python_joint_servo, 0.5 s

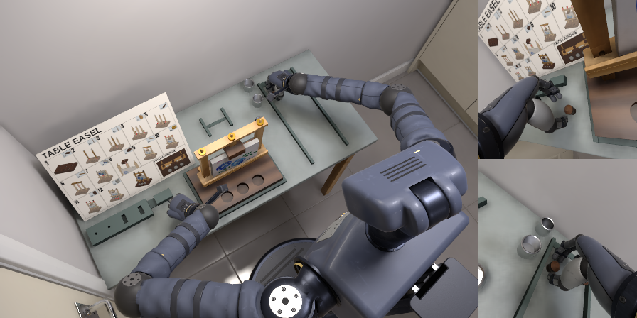R joints 44 41 -67 66 31 -42 55, 631 -341 27, 0 0 -100, 98 -22 0, 28, tips 15 25 124, 24 68 125, 6 68 125, -10 40 66, -22 39 60. L joints 72 43 -118 108 19 -64 110, 488 197 68, 0 0 -100, -98 -20 0, 37, tips 15 -21 124, 24 -72 125, 6 -73 125, -10 -41 65, -21 -39 59. Torso joints 765. Base. Camera 105 339 1405, 28 -27 -92, -67 -74 1
right.servo_j([0.775, 0.723, -1.178, 1.158, 0.535, -0.725, 0.964])
right.gripper.move(0.028)
right.move_thumb(0.015, 0.025, 0.124)
right.move_index(0.024, 0.068, 0.125)
right.move_middle(0.006, 0.068, 0.125)
right.move_ring(-0.010, 0.040, 0.066)
right.move_little(-0.022, 0.039, 0.060)
left.servo_j([1.254, 0.749, -2.063, 1.883, 0.326, -1.119, 1.919])
left.gripper.move(0.037)
left.move_thumb(0.015, -0.021, 0.124)
left.move_index(0.024, -0.072, 0.125)
left.move_middle(0.006, -0.073, 0.125)
left.move_ring(-0.010, -0.041, 0.065)
left.move_little(-0.021, -0.039, 0.059)
torso.move(0.765)
base.move(0.000, 0.000, 0.000)

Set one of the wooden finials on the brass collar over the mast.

right.gripper.move(0.013)
right.move_thumb(0.015, 0.030, 0.124)
right.move_index(0.024, 0.061, 0.125)
right.move_middle(0.006, 0.059, 0.125)
right.move_ring(-0.010, 0.040, 0.067)
right.move_little(-0.021, 0.039, 0.060)
left.gripper.move(0.038)
left.move_index(0.023, -0.073, 0.125)
left.move_ring(-0.010, -0.040, 0.066)
left.move_little(-0.021, -0.039, 0.060)
